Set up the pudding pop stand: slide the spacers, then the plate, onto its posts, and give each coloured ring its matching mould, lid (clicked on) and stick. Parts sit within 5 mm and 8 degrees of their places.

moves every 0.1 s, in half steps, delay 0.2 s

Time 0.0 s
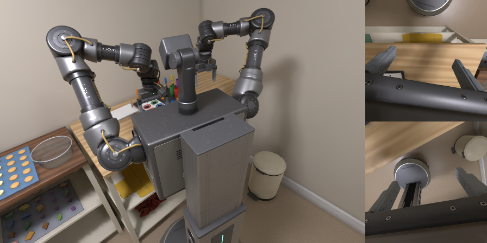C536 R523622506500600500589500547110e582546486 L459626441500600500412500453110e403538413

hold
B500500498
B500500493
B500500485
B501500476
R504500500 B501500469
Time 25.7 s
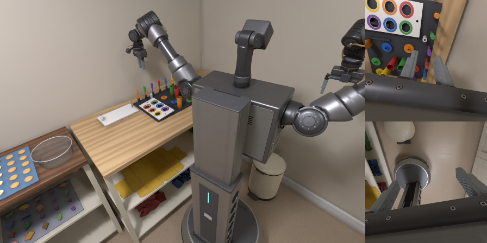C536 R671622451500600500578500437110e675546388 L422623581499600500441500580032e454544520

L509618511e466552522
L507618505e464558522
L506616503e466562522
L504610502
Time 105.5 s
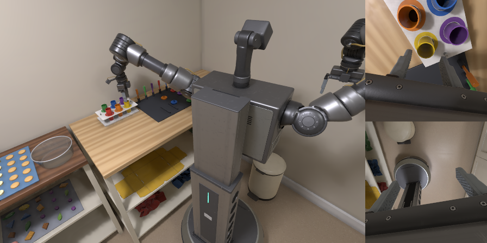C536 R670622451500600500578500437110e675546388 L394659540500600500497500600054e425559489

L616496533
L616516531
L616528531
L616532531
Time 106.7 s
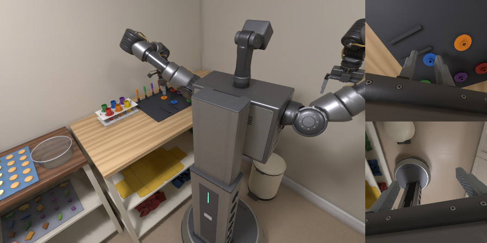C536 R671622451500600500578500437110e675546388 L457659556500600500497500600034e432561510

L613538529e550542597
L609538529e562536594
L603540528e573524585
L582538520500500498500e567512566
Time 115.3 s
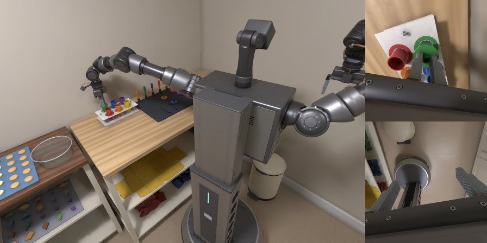C536 R672623450500600500578500437110e676546388 L357661530499600501479499598015e419581502

hold
hold
L496540504
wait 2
L496546504
L496550504
hold
L497552506
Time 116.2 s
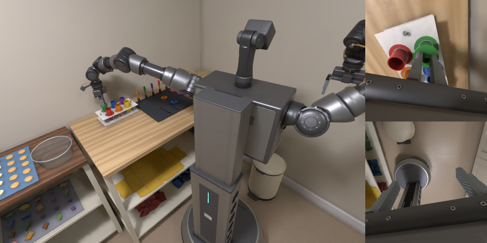C536 R672623450500600500578501437110e676546388 L357661530499600501479499598015e418581502

L495552507
hold
hold
L498536504
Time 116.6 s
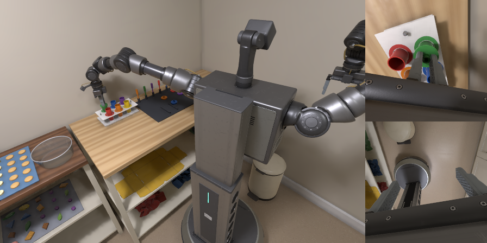C536 R672623450500600500578501437110e676546388 L357661530499600501479498598015e418581502

L498522504
L500512504
L500504502498502498519
L502502502
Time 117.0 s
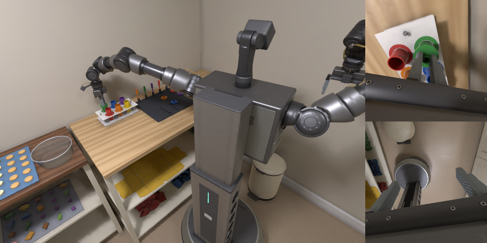C536 R672623451500600500578500437110e675546388 L357661530499600501479499598015e419580502

hold
hold
L500500500
L500484500
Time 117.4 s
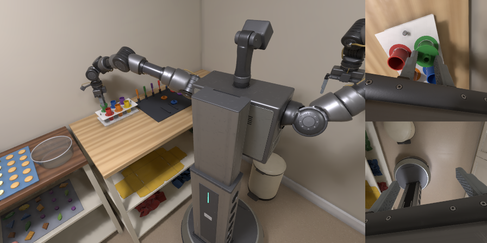C536 R671622451500600500578500437110e675546389 L357661530500600500480500598033e419579502

L502462502
L513430509
L528410517
L550412535500508500500
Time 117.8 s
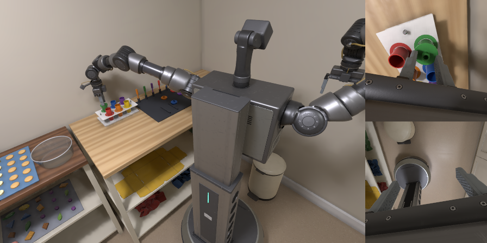C536 R670622451500600500578500437110e675546388 L357658531500600500480500598034e420578502

L569432551500516500500
L585462564500526498500
L594484571500530498500
L596502571500532498500
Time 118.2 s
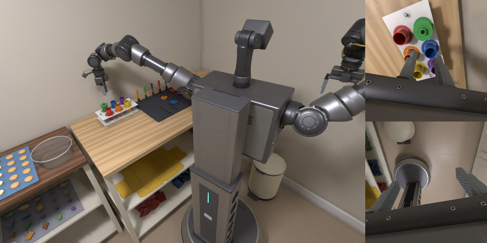C536 R671622451500600500578500437110e675546389 L366642537499600500485500599034e426565504

L596512571502530500500
L596518571502528500500
L596520571502526498500
L596522571500526498500
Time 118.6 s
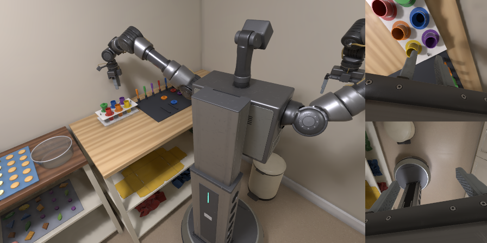C536 R671622451500600500578500437110e675546389 L384641551500600499506501600034e432556505

L596522571500526498500
L596522571500526500500
L596520571500526500500
L596520571500526498500
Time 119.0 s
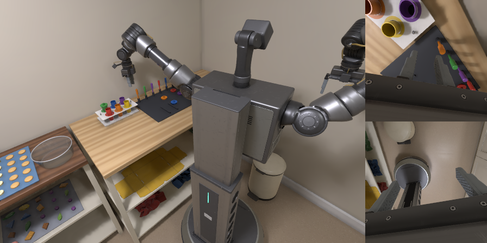C536 R671622451500600500578500437110e675546388 L403645564500600499523501597034e436555510

L596520571502526498500
L596522571502526500500
L596522571502526500500
L596520571500526498500
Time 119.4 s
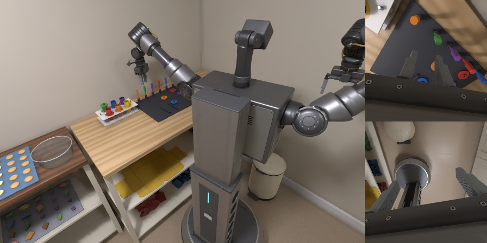C536 R671622451500600500578500437110e675546388 L420648577500600499538501592034e442556520

L596520571500526498500
L594526571500528500500
L593532569502530500500
L591540567502532498500
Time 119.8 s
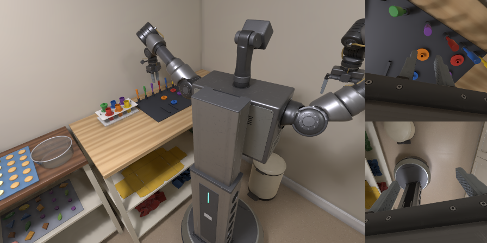C536 R671622451500600500578500437110e675546388 L441653592500600499556501583034e451559532

L585550562502530498500
L572568555500520500500
L557580545
L535576527
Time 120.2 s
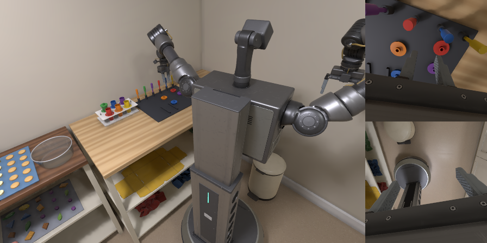C536 R671622451500600500578500437110e675546388 L457659604500600499570500571034e462564544

L513556513
L502530502
hold
hold
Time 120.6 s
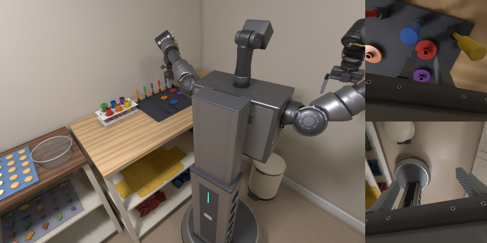C536 R671622451500600500578500437110e675546388 L468675611500600499575501567034e469574553

hold
hold
L500508498502500500500
L500518498
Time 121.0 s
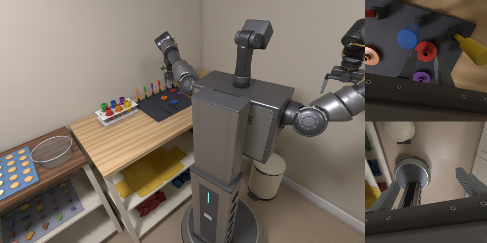C536 R671622451500600500578500437110e675546388 L468676611500600499575500567034e468575553

L500526498
L500528498
L500522500
L500514500
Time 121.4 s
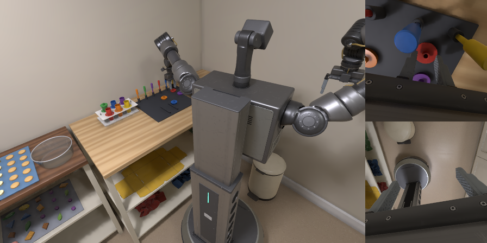C536 R671622451500600500578500437110e675546388 L468679611500600500575500567034e468576553

hold
hold
L502500500500500500475
hold
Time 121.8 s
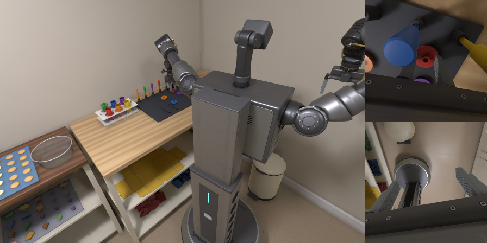C536 R671622451500600500578500437110e675546388 L468682611500600500575500567034e468578554

L500500500
hold
hold
hold
